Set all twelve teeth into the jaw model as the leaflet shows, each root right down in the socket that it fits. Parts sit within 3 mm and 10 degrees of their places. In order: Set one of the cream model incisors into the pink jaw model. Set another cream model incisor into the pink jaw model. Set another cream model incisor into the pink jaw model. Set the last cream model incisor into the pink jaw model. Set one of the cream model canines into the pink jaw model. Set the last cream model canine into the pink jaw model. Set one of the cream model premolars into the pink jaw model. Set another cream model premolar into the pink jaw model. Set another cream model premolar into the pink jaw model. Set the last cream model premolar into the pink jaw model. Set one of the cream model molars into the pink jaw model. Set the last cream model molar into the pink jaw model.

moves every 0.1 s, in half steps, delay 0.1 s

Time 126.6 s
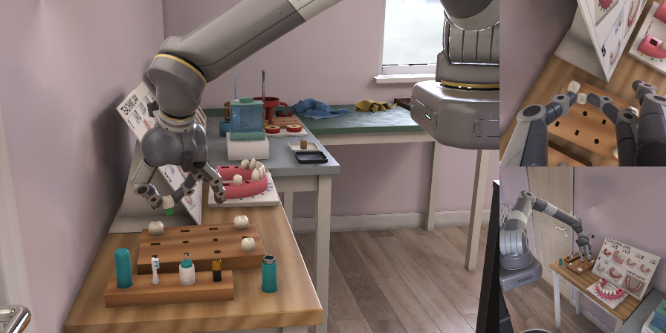C516 R458578483480588542586496551018t500476676i530595676m500518677r470595676e554470423

R528490551500464500500
R530494551500466500500
R532498550500466500500
R530500549500466500500
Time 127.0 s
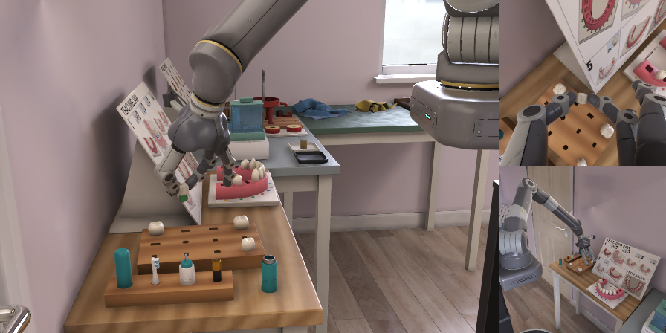C516 R464576493469588535569496572018t500476676i530595676m500518677r470595676e554451435

R528500547500466500500
R525500543500470500500
R522498536500476498500
R520500530498478498500
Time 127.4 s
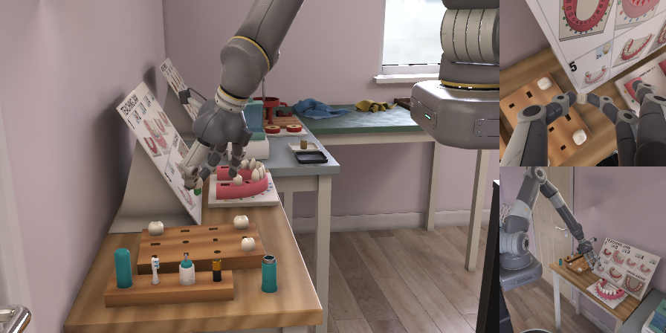C516 R471576503461588527548495587018t500476676i530595676m500518677r470595676e550435460

R518500530498478500500
R516498532498480500500
R518498530498480500500
R518500528500480500500
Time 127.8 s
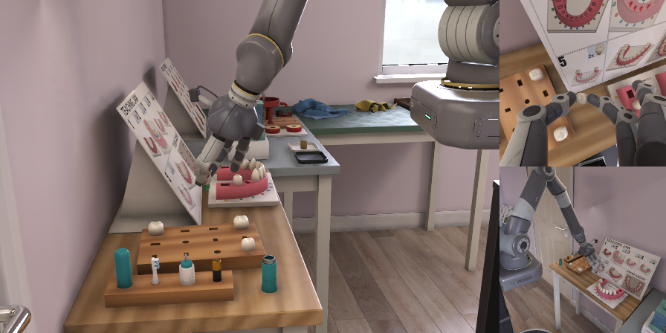C516 R474576510457588520533495594018t500476676i530595676m500518677r470595676e549428481

R516500528500480500500
R518500530498478498500
R518498530498478498500
R518500532498478500500
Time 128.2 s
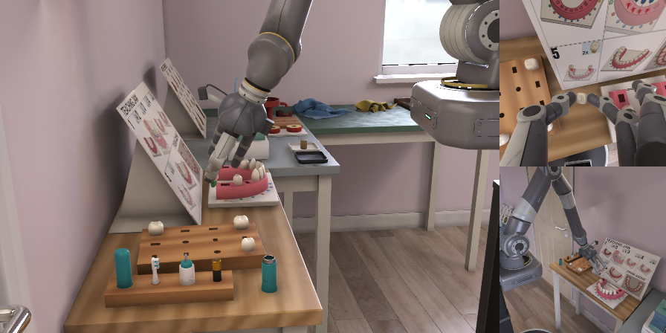C516 R478576516455588513517495598018t500476676i530595676m500518677r470595676e550426499

R518500530498478500500
R516500532498478500500
R518500532498478500500
R518500532498478500500
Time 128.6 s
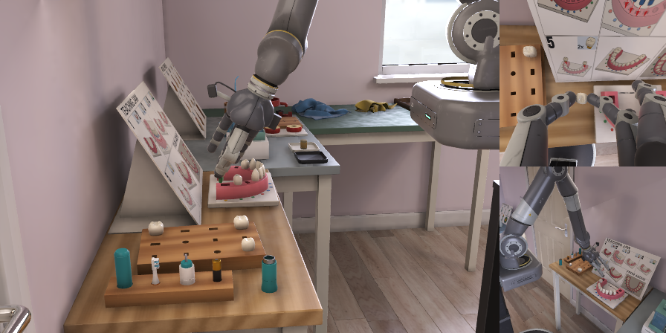C516 R482576523453588505500495600018t500476676i530595676m500518677r470595676e555425516

R518500532500476500500
R518502532500476500500
R518502532498478498500
R518500532498478498500
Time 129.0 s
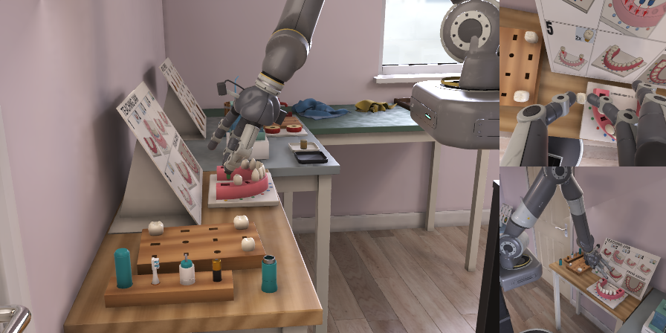C516 R486576529453588497483494598018t500476676i530595676m500518677r470595676e562426532

R518500534498476500500
R518502534498476500500
R518502536498474500500
R519500538498474500500e573546590
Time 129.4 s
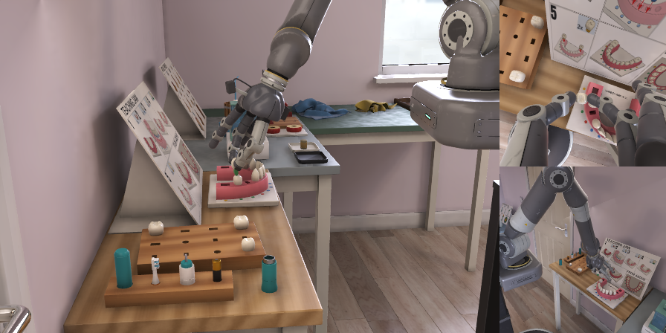C516 R490576536455588488465495594018t500476676i530595676m500518677r470595676e574431551

R521500540498474500500m500491497
R520500536498474500500
R516500530500478500500
R508500519500486500500
